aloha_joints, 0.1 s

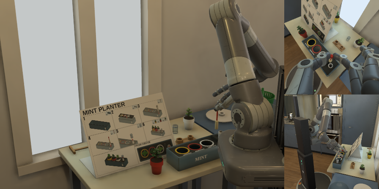R joints 61 32 -56 126 45 93 -88, 111 -440 235, 69 -16 -71, -21 -98 1, 5, tips 0 -15 175, 30 95 176, 0 13 177, -30 107 171. Torso joints 824. Base. Camera 407 1479 1060, 2 -93 -37, -100 -2 -1
[1.070, 0.565, -0.969, 2.204, 0.794, 1.627, -1.541, 0.03, 0.000, -0.015, 0.175, 0.030, 0.095, 0.176, 0.000, 0.013, 0.177, -0.030, 0.107, 0.171, 0.824, 0.000, 0.000, 0.000]

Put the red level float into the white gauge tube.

[1.093, 0.563, -0.966, 2.207, 0.785, 1.632, -1.564, 0.00, 0.000, 0.006, 0.164, 0.030, 0.095, 0.176, 0.000, -0.021, 0.158, -0.030, 0.108, 0.170, 0.824, 0.000, 0.000, 0.000]
